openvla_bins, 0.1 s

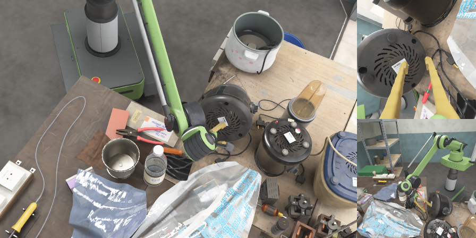R 159 57 1539, 37 -11 92, 1 99 11, 50. Camera 1429, 12 -50 -86

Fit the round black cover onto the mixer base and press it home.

128 129 127 128 128 128 133
